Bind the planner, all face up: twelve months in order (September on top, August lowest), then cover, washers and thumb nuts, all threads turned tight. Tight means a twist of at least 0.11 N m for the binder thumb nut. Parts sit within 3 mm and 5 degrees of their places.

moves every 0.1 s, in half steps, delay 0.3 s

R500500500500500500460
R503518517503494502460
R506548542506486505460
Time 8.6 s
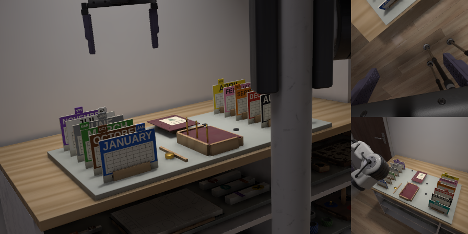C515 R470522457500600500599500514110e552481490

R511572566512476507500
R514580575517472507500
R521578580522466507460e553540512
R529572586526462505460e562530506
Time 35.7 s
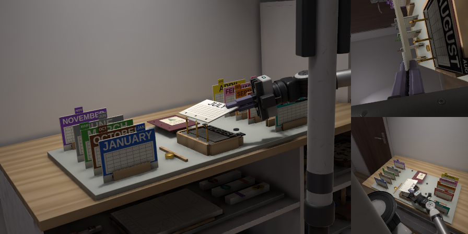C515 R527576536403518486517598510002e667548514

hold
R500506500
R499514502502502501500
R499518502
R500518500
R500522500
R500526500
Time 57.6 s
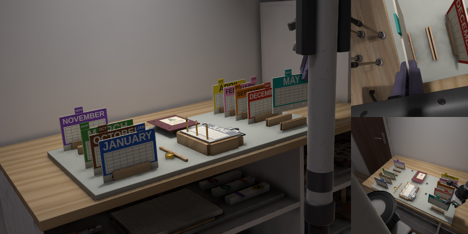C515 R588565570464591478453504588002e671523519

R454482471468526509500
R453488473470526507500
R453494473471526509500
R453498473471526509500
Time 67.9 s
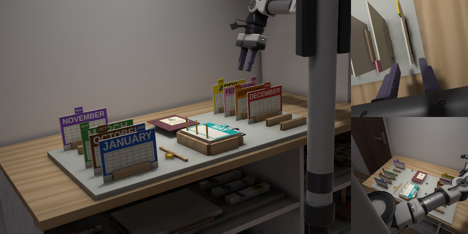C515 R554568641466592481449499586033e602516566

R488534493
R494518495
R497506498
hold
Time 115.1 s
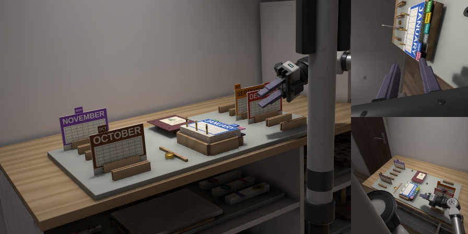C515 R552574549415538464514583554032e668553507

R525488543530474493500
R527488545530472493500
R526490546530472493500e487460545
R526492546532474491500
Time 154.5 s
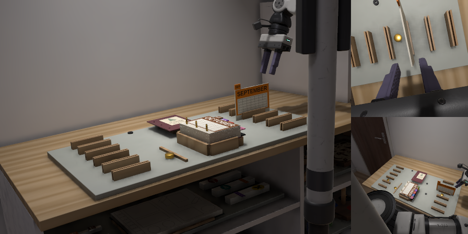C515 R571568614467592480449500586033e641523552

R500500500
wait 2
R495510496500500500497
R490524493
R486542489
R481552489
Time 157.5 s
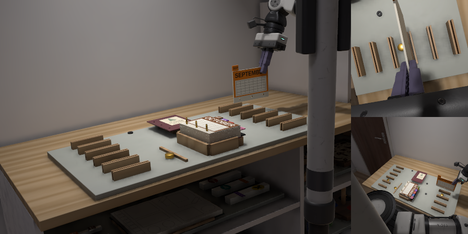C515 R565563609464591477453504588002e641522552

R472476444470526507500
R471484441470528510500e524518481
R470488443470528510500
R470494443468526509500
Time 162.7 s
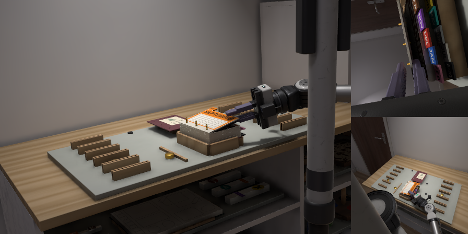C515 R527582536403519487518598511013e663565500

R522496497
R545492493
R559490494
R558490496
R544492505498498499500
R525494516
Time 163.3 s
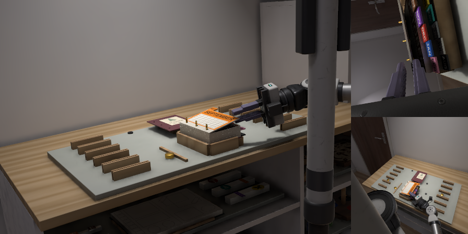C515 R532581535403519488518598511013e665564496

R503496532
R488498551501496498540e487504555
R471502570501494496540e475504588
R457504585501494496540e463504607
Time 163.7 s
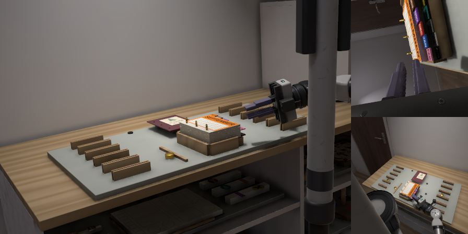C515 R540580537403519487518598510013e668561489

R448506594501494496540
R443508597502494494539
R439510599500494493500
R438512598500494493500e427492605
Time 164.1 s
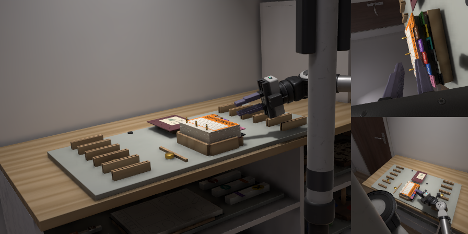C515 R534580552404522483520597512027e663562504

R438516598502494494500e422488599
R438518594502494494500e419488589
R441522583502496494500e421492573
R447524568502496494500e427492558
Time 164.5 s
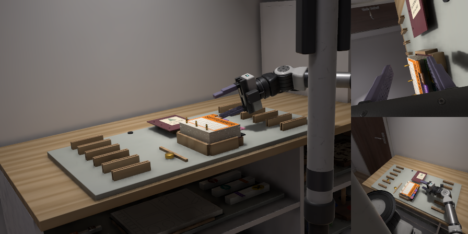C515 R521581571406526478523596513059e649563526

R460526548e443498537
R471524529e461504519
R484516511e482504507
hold
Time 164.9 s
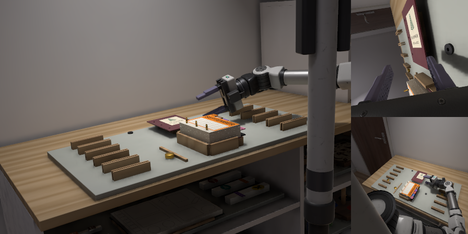C515 R510586587408529474526595515059e633561542

hold
hold
hold
hold
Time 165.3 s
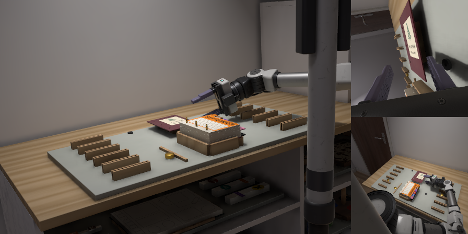C515 R507588589408529474526595515059e628561544

hold
R487502498
R472504494502500501500
R459508492
R457510491
R460512490
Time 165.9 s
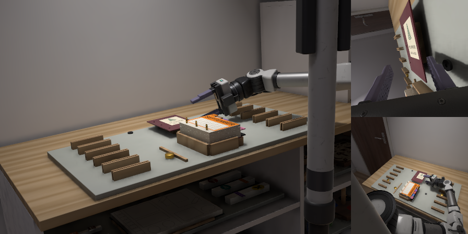C515 R506588589408530474526595515059e628561545

R467510491
R479506495
Re498498503
hold
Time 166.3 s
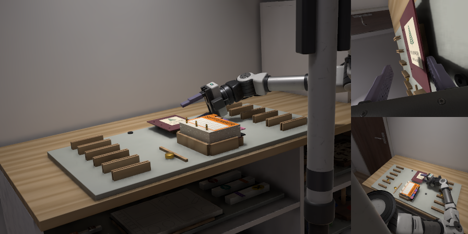C515 R497590587408529475526595516059e622563546

hold
hold
R500500500500500500460
R500500500500500500460
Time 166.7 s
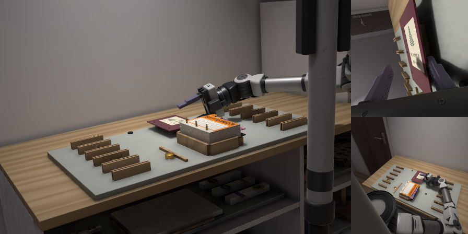C515 R496591587408529475526595516059e621563547

R500500500500500500460
hold
R500500500500500500460
R500500500500500500465
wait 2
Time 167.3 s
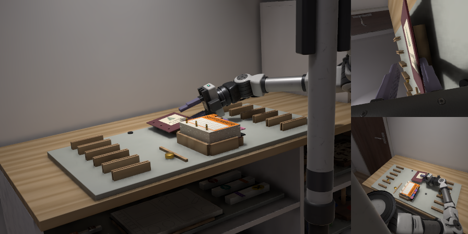C515 R496591587408529475526595516028e621563547

hold
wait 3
R501478498
R502454497
R509436492500500503500e525472506
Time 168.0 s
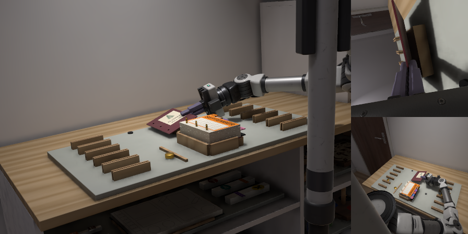C515 R496591587408529475526595516002e621563547

R514432481499500504500e533472502
R524436463496500505500
R533446445496500505500
R547458426496498505500
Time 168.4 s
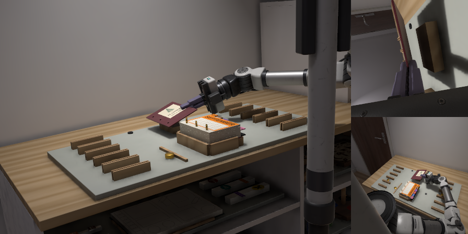C515 R496583586408529475526595516002e623560548

R555466412496498505500e575500449
R560478402496498505500e578502438
R561488401495498506500e575506429
R558498404495498506500
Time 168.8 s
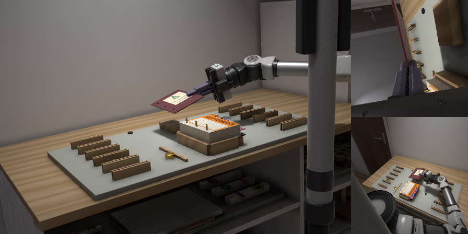C515 R503572575407526475523596514002e634557543

R556504410495498506500
R546512424
R536518442498498503500
R519526464e517510463
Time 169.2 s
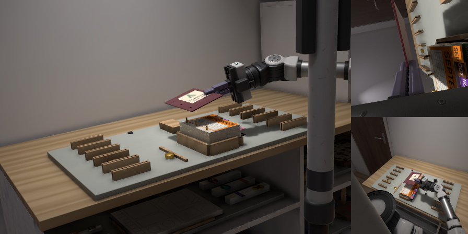C515 R515570556406522474520597512002e650558529

R510528483
R503520492
hold
R500502500
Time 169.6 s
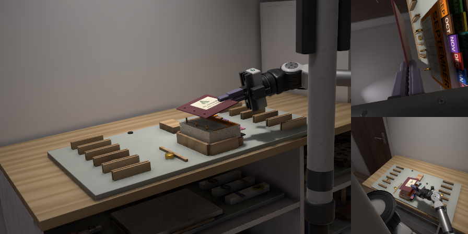C515 R523573544406519473517598510002e657562517

hold
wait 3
R500506500
R500514500
R500518500
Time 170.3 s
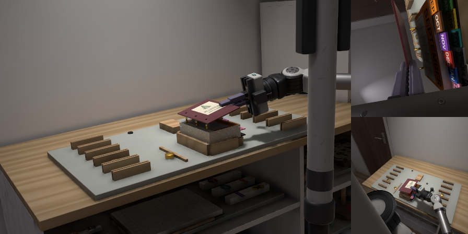C515 R523576543406519473517598510002e657562516

R499518502501500498500
R500518500
R498518499
R498512499
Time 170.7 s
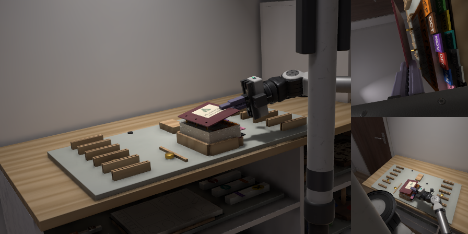C515 R523578543406519473517598510002e657564515

R500506500
hold
hold
hold
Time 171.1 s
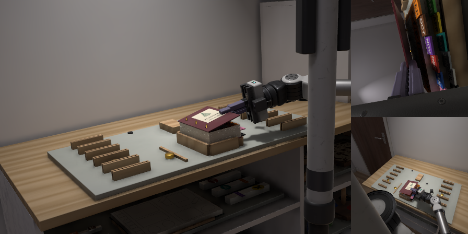C515 R523581543406520473518598511002e656565514

R500500500500500500511
hold
hold
hold
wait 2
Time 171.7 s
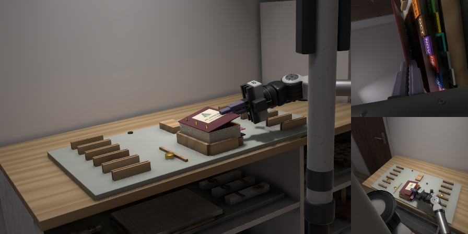C515 R523581543406520473518598511009e656565514

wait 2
R522494501
R546490502
R565488503502498497500e536476464
R565490503503496492500e538462476
R555496506509494482500
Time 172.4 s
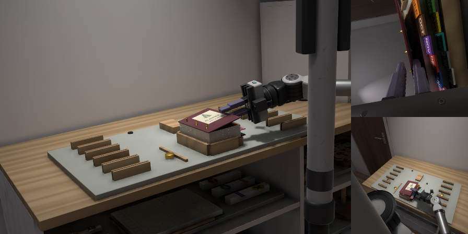C515 R524581543406520473518598511013e657565513

R542500511514494471500
R525502521518492466500
R513504527517492463519
R503506532517492463500e491402583
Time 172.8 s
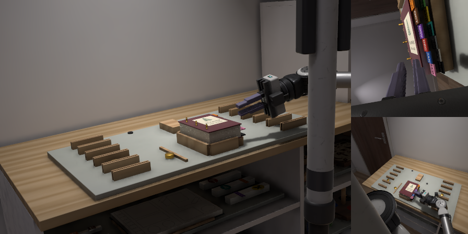C515 R537579544408527472524596514013e664557509

R499506532517492463500
R496506532517490463500
R496508532517492463500
R496508532519492464500
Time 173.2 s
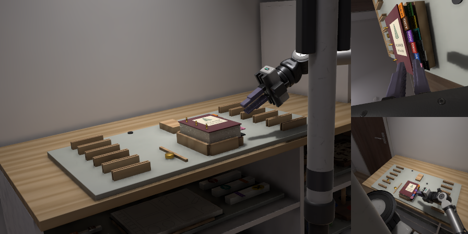C515 R540580549419552472545585527013e666539522

R496508532519492464500e447410565
R495508534517492463500e438412564
R495508534517492463500e432418559
R496510532517492463500e428428551
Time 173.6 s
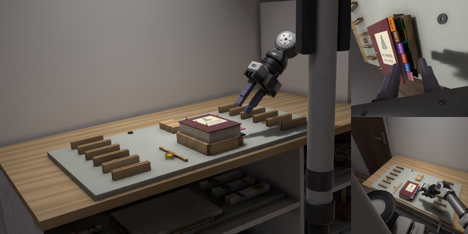C515 R539581555437574475563567540032e658521537

R496510532519492464500e424434546
R496510532519492464500e419440542
R496512532517490463500e414446539
R497516530517492463500
